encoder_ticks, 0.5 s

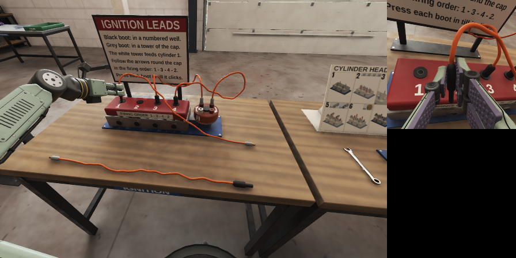R joints -93 104 86 83 40 41 24, 798 384 198, 85 -24 -46, -13 -96 26, 12. Torso joints 561. Base. Camera 240 9 499, 76 8 -65, 11 -99 0
987,3233,3032,2987,2509,2512,2321,12,561,0,0,2048

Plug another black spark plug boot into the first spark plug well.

993,3280,3124,3068,2518,2201,2112,0,561,0,0,2048
